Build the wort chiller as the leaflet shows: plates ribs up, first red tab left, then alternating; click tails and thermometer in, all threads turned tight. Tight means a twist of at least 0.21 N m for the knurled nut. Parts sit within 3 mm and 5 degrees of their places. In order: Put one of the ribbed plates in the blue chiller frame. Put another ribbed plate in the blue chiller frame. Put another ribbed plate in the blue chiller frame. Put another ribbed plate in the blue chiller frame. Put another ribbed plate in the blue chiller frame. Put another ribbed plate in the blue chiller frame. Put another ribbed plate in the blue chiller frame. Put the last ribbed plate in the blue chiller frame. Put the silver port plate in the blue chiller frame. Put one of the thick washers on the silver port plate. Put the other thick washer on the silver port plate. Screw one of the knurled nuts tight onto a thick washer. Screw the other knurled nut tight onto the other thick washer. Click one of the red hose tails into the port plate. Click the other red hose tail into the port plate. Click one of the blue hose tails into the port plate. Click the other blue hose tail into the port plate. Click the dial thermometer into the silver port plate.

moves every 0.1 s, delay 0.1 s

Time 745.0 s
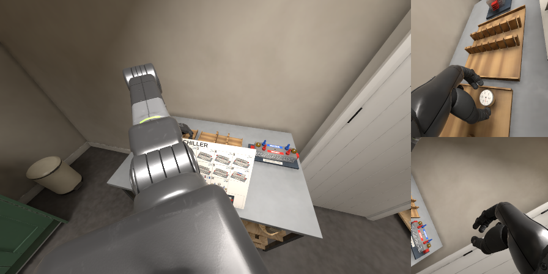C544 R614528272514574565459444572014t515532624i524561626m506562625r490540566l479539560e602540156 L464657405501600500408500460050t515486624i524421625m506421625r490460566l479461559e449543359 E567544

L501499499
hold
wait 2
L502499499
hold
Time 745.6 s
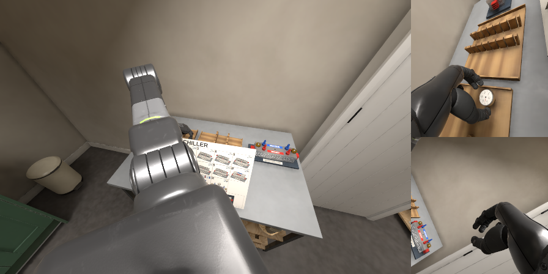C544 R614528272514574565459444572014t515532624i524561626m506562625r490540566l479539560e602540156 L464657405500600500408500460050t515486624i524421625m506421625r490460566l479461559e449544359 E567544

L502499499
hold
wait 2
L500505500
L500512500
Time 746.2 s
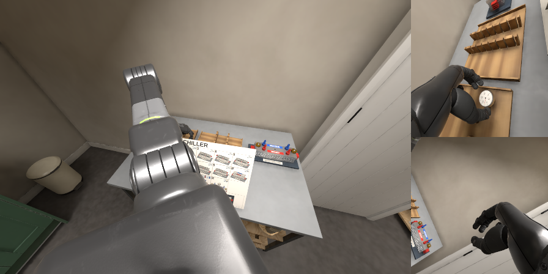C544 R614528272514574565459444572014t515532624i524561626m506561625r490540566l479539560e602540156 L465657405500600500408500460050t515486624i524421625m506421625r490460566l479461559e449544359 E567544

L500513499
L500509499
L501504499
hold
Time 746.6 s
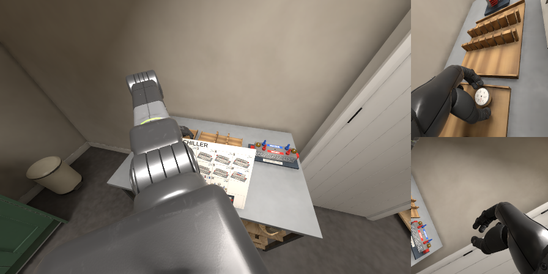C544 R614528272514574565459444572014t515532624i524561626m506562625r490540566l479539560e602540156 L465662405500600500408500460050t515486624i524421625m506421625r490460566l479461559e449548359 E567544

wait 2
Lt500497500i500503500m500503500
Lt500495500i500505500m500505500
Lt500495500i500505500m500505500
L500499499t500495500i500505500m500505500
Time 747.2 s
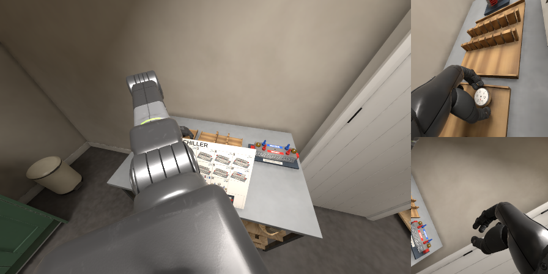C544 R614528272514574565459444572014t515532624i524561626m506561625r490540566l479539560e602540156 L465662405500600500408500460045t515483624i524424625m506423625r490460566l479461559e449549359 E567544

Lt500496500i500505500m500505500
Lt500496500i500505500m500505500
Lt500501500i500501500m500505500
Lt501483496i499508498m500507497r500500498l500500499
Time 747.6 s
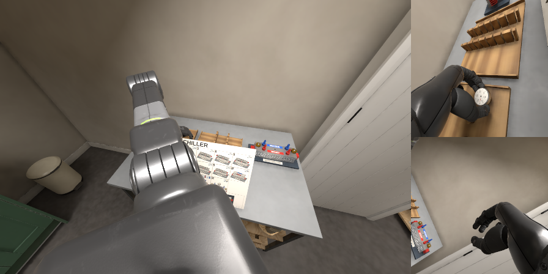C544 R614528272514574565459444572014t515532624i524561626m506561625r490540566l479539560e602540156 L465662405500600500408500460035t515480625i524429626m506429625r490460566l479461559e449549359 E567544

Lt503466488i498516495m499514494r500500497l500500497
Lt505453479i497522492m499520491
Lt505456480i497522492r500500497l501500497
L500496499t505456480i497524492m499522491r500500497
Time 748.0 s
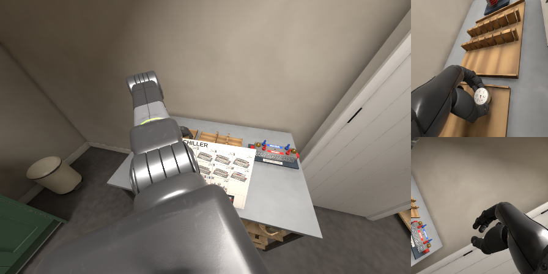C544 R614528272514574565459444572014t515532624i524561626m506561625r490540566l479539560e602540156 L465662405500600500408500460031t515476624i523430625m506430625r490460563l479461557e449549359 E567544

L501494499l501499498
L501490500r500500497l500500498
L501487500
L500479500r500499497l500500498
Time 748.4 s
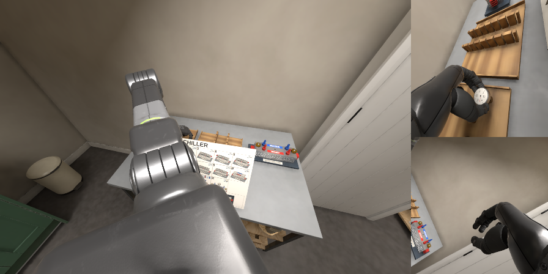C544 R614528272514574565459444572014t515532624i524561626m506562625r490540566l479539560e602540156 L465660405500600500408500460031t515476624i523430625m504431625r490460560l479460554e449547359 E567544

L500471499
L500454499
L501441499499501500500r500499498l500499499
L501431499
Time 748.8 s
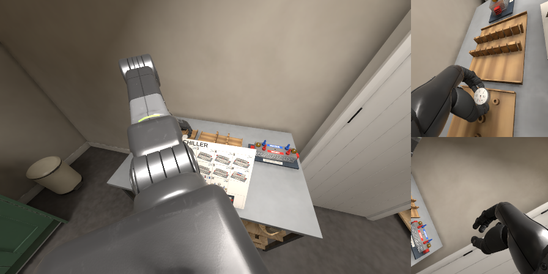C544 R614528272514574565459444572014t515532624i524561626m506561625r490540566l479539560e602540156 L465646405500600501408500460031t515476624i523430625m504431625r490459558l479460552e450537358 E567544

L501431499
L500430499t504456480r499499499l500499499
L500431500
L500433501500499499500
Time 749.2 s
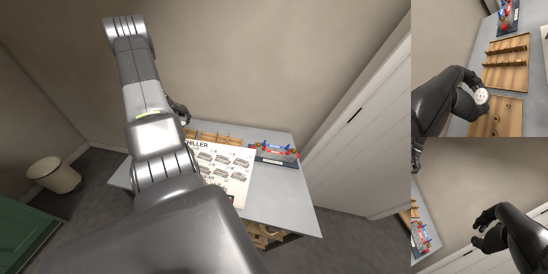C544 R614528272514574565459444572014t515532624i524561626m506561625r490540566l479539560e602540156 L465619406500600500408500461031t515476624i523430625m504431625r490458556l478459551e453515351 E567544

L501441504501496498500
L501475512503491495500
L503512521506486492500
L509548527506483489500
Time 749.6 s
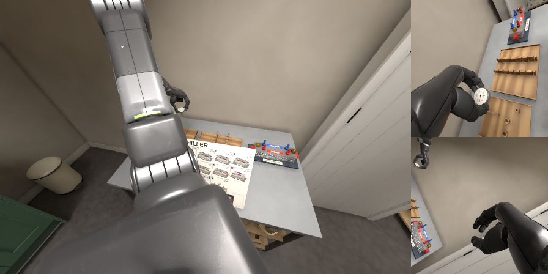C544 R614528272514574566460444572014t515532624i524561626m506561625r490540566l479539560e602540157 L465602410505600503412506453031t515476624i523430625m504431625r490458556l478458551e456503345 E567544

L518565527506481489500
L534571521503483491500
L549566513500486494500
L563556506498489496500
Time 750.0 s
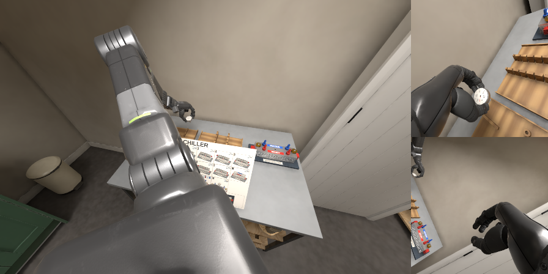C544 R614528272514574565459444572014t515532624i524561626m506562625r490540566l479539560e603540156 L475627419517598511427520435031t515476624i523430625m504431625r490458556l478458551e447521351 E567544

L572547501496492497500
L578535496495496498500
L579526493495499499500
L568514492496501500500t503456480r500499500
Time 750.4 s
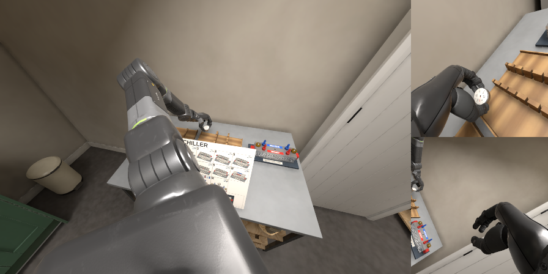C544 R614528272514574565460444572014t515532624i524561626m506562625r490540566l479539560e602540156 L503644420520598506434518427031t515476624i523430625m504431625r490458556l478458551e447541358 E567544

L553505492497501500500
L544499493498501500500
L546498491498502500500
L559493487497505501500e514532502
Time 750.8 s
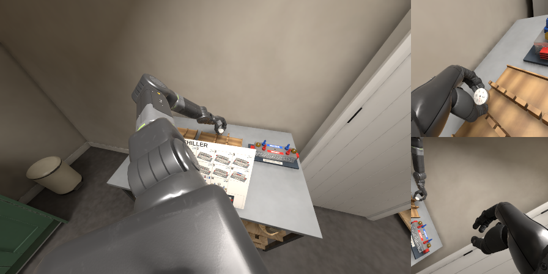C544 R614528272514574565460444572014t515532624i524561626m506561625r490540566l479539560e602540156 L525647417519598502433515427031t513476624i523431625m504430625r490457556l478458551e451553360 E567544

L572486483496507502500e522539503
L578477478496508503500
L580466477498509502500
L572460476500509503500
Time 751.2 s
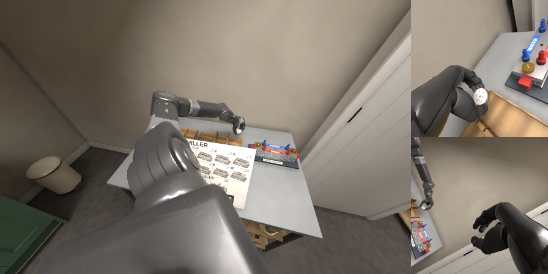C544 R614528272514574565460444572014t515532624i524561626m506562625r490540566l479539560e602540156 L553641410516599495426509433031t512476624i523431625m504430625r490457556l478458551e460567361 E567544

L568455474501510504500
L562447472502511504500
L555441471502511505500
L550436469503511505500t507456480m501523490
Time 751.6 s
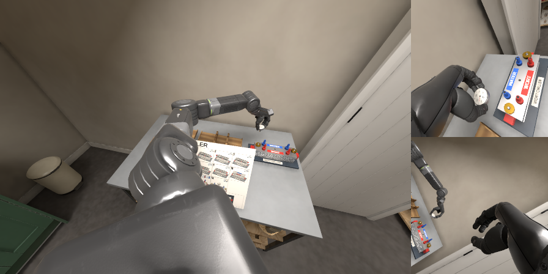C544 R614528272514574565460444572014t515532624i524561626m506561625r490540566l479539560e602540156 L579623400510599494417505445031t512476624i523431625m504430625r490457556l478458551e478575362 E567544

L545438469504511505500
L539455472505510504500
L532479477504509504500
L521515484502506503500e521504493
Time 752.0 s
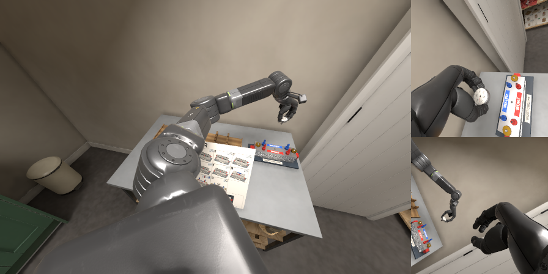C544 R613528272514574565460444572014t515532624i524561626m506562625r490540566l479539560e602539157 L597602389503600499409502458031t513476624i523431625m505430625r490457556l478458551e497572362 E567544

L511545491501503501500e508514494
L502565497e500523494
L499570498e499526492
L498567499
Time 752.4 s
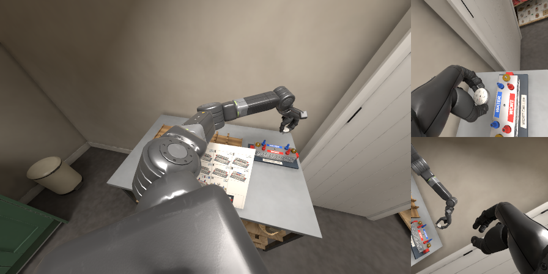C544 R613528272514574565460444572014t515532624i524561626m506562625r490540566l479539560e602539157 L601620386500600500408500462031t513476624i523431625m505430625r490457556l478458551e502576359 E567544

L499559499
L500545498
L500529498
L499513499
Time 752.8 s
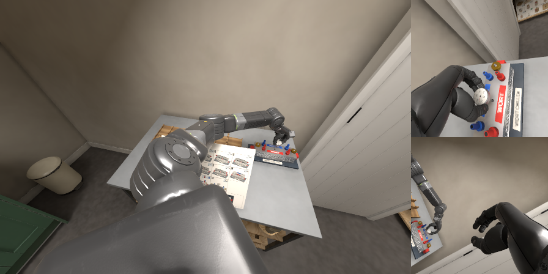C544 R613529272514574565460444572014t515532624i524561626m506562625r490540566l479539560e602540156 L601643385501600500408501462031t513476624i523431625m505430625r490457556l478458551e503586355 E567544

hold
L499498499
hold
hold
hold
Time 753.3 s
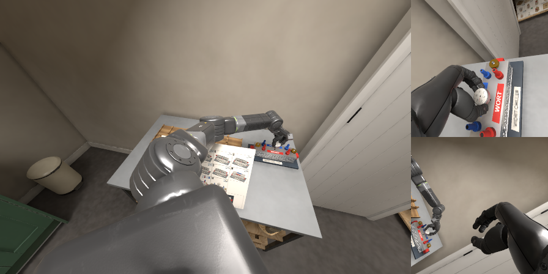C544 R613528272514574565460444572014t515532624i524561626m506561625r490540566l479539560e602540156 L601645386501600500408501462031t513476624i523431625m505430625r490457556l478458551e504587354 E567544

hold
L499498499t508456480i497525491
hold
L498498499500500501500
hold
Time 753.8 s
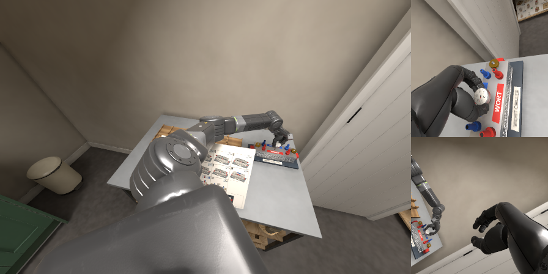C544 R613528272514574565460444572014t515532624i524561626m506562625r490540566l479539560e602540157 L601645386501600500408501462031t515477624i523431625m505431625r490457556l478458551e504587354 E567544

hold
hold
L500499499500502499500
L501501499500505499500t504455479m500521490
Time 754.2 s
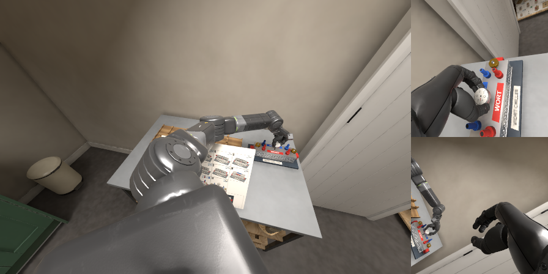C544 R613529272514574565460444572014t515532624i524561626m506562625r490540566l479539560e602540157 L601645386500600500408500462031t516477624i522431625m505431625r490457556l478458551e504587354 E567544

L500504499499505500500
L500504499
L500503499500501500500
L500502499t503456479
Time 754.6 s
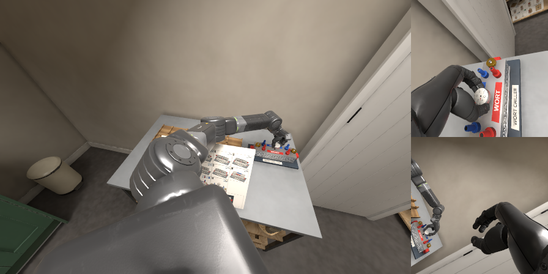C544 R613529272514574565460444572014t515532624i524561626m506561625r490540566l479539560e602540156 L601647386500600499406500467031t516477624i522431625m505431625r490457556l478458551e505588354 E567544

L499502499
L499502499
L499502499
L499502499
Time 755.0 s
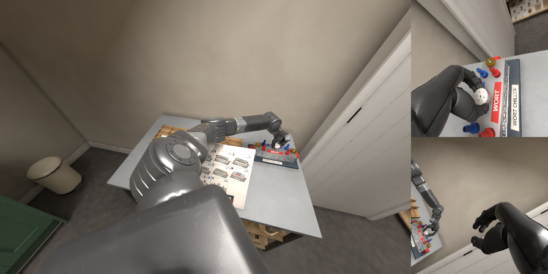C544 R613528272514574565460444572014t515532624i524561626m506562625r490540566l479539560e602540157 L601648386501600499406500467031t515477624i522431625m505431625r490457556l478458551e505588353 E567544

hold
L499502499
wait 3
L499503499
L499505499t503456480i498524491
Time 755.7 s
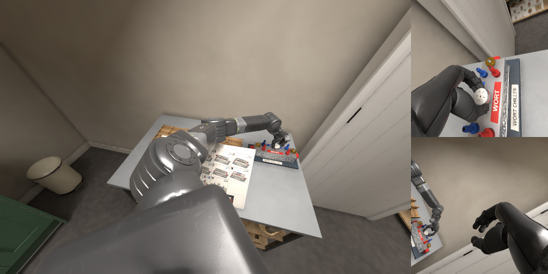C544 R614528272514574565460444572014t515532624i524561626m506561625r490540566l479539560e602540157 L601649386501600499406500467031t515477624i522431625m505431625r490457556l478458551e505588353 E567544

L499507499
L499508499
L499509499
L498511499
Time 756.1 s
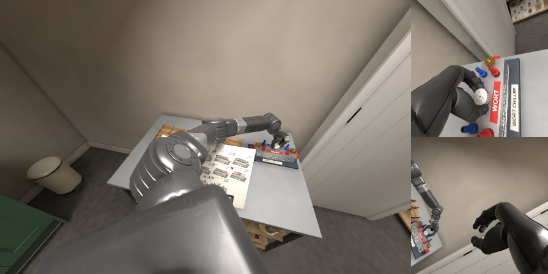C544 R614528272514574565460444572014t515532624i524561626m506562625r490540566l479539560e602540157 L602650386501600499406501467031t513477624i522432625m505431625r490457556l478458551e506589353 E567544

L498513499
L498514500
L499513500
L498515500t508454479i498522492
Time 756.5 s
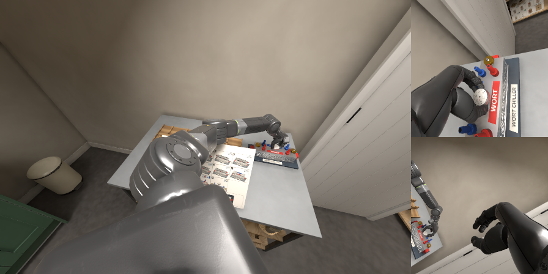C544 R614528272514574566459444572014t515532624i524561626m506562625r490540566l479539560e602540157 L602651386501600499406501467031t512478624i522432624m505432624r490457556l478458551e507590353 E567544

L498517500
L498519500
L501501502500500500500
hold
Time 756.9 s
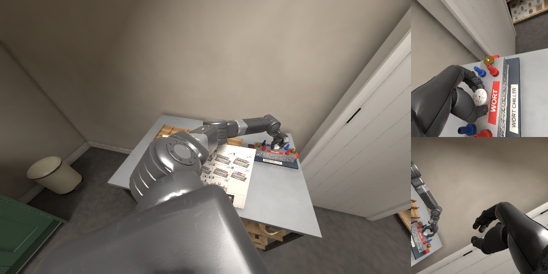C544 R614528272514574566459444572014t515532624i524561626m506561625r490540566l479539560e603540158 L603651387502600500406502467031t512478624i522433624m505433623r490457556l478458551e508590353 E567544

hold
hold
hold
hold
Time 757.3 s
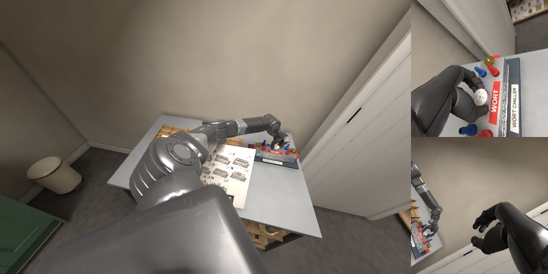C544 R614528272514574565460444572014t515532624i524561626m506562625r490540566l479539560e602540157 L602651386501600499406501467031t513479624i523433624m505433624r490457556l478458551e507590352 E567544

L500499500
L500497500
hold
hold
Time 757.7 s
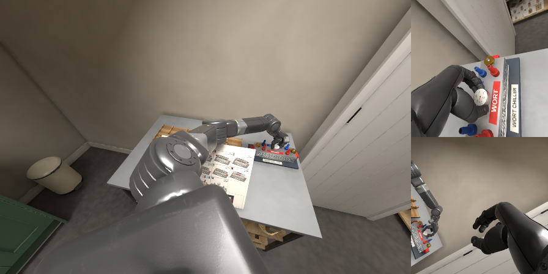C544 R614528272514574565460444572014t515532624i524561626m506562625r490540566l479539560e602540157 L602651386501600499406501467031t513479624i523433624m505433624r490457556l478458551e506590352 E567544

hold
L499498499500500500500
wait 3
Lt504459484i499519494m500517493
Lt501482496i500508498m500507498
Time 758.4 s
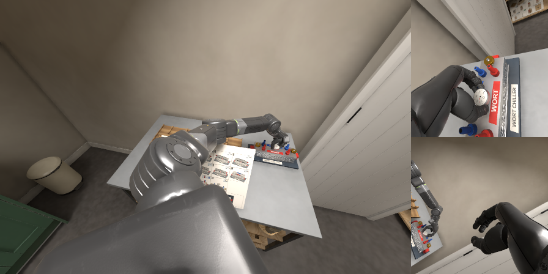C544 R613528272514574565460444572014t515532624i524561626m506561625r490540566l479539560e602540157 L602651386501600499406501467031t513478624i523432624m505433624r490457556l478458551e506589352 E567544

Lt500501500i499500500m501500500
Lt500501500i499499500m500499500
Lt500501500i499498500m500499500
Lt500501500i500498500m500498500
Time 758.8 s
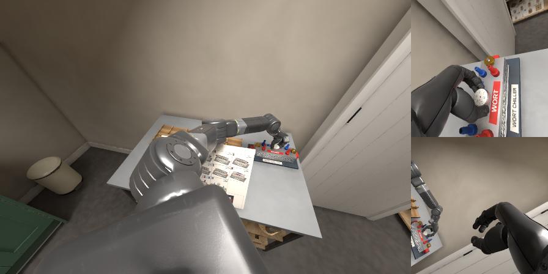C544 R613528272514574565460444572014t515532624i524561626m506561625r490540566l479539560e602540157 L602651386501600499406501467035t513481624i523431625m505431624r490457556l478458551e506589352 E567544

Lt500503499i500496500m500496500
Lt501509499i500489500m501489500r500500503l500501501
Lt502506500m501491501r500502506l501502505
Lt501502501i501495501m501496501r500501504l501501504
L500498499t501498501i501500501r500502506l500501503
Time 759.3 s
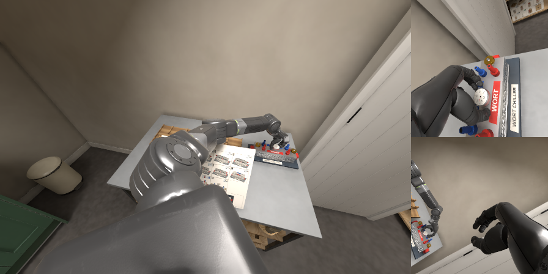C544 R613528272514574565460444572014t515532624i524561626m506561625r490540566l479539560e602540157 L602651386501600499406501467052t514488624i523421625m506421625r490458559l478460553e506589352 E567544

L500489499l501502503
L500478499i500501500m501500500
L493465495m500499500r500500502l501501502
L484459487
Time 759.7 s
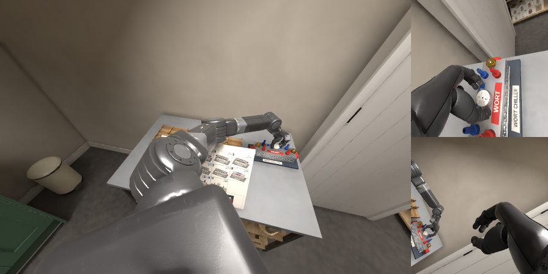C544 R613529272514574565460444572014t515532624i524561626m506561625r490540566l479539560e602540156 L602647386501600499406501467050t515486625i524421626m506421625r490460565l479462557e505588353 E567544

L472462477l500499501
L464472469500500500500
L459478465l500499501
L459479465
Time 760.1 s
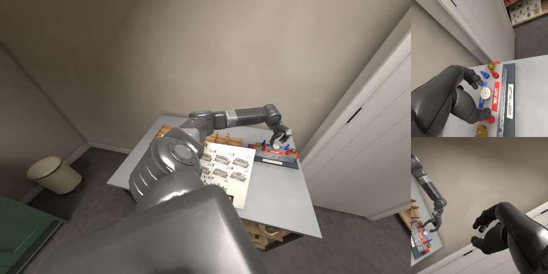C544 R613528272514574565460444572014t515532624i524561626m506562625r490540566l479539560e602540156 L593633378502600500406502467050t515486625i524421626m506420626r490460566l479461558e491583359 E567544

L465482470
L473486476
L484492485
hold
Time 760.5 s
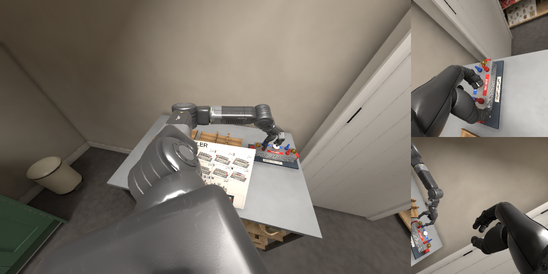C544 R614528272514574565460444572014t515532624i524561626m506561625r490540566l479539560e602540157 L579626367502600500406502467050t515486625i524421626m506420626r490460566l479461559e476578362 E567544

hold
hold
hold
hold
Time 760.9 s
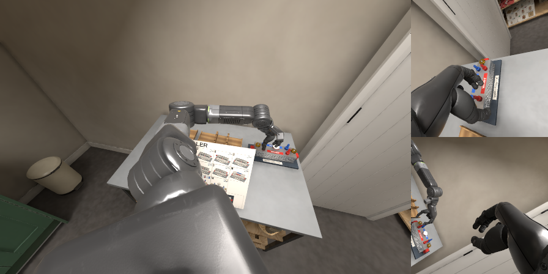C544 R614529272514574565460444572014t515532624i524561626m506561625r490540566l479539560e602540157 L577626365501600499406501467050t515486625i524421626m506420626r490460566l479461559e475577362 E567544

hold
hold
hold
hold
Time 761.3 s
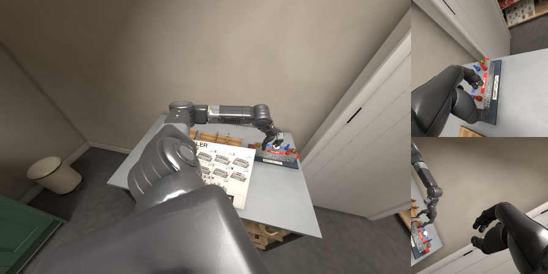C544 R614529272514574565460444572014t515532624i524561626m506561625r490540566l479539560e602540157 L577626365501600499406501467050t515486625i524421626m506420625r490460566l479461559e475577362 E567544

hold
hold
hold
hold
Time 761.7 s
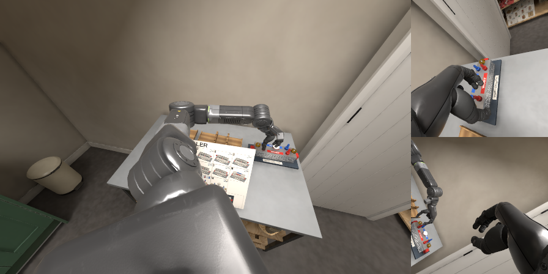C544 R614529272514574565460444572014t515532624i524561626m506562625r490540566l479539560e602540157 L577626365501600499406501467050t515486625i524421626m506420626r490460566l479461559e475577362 E567544

done
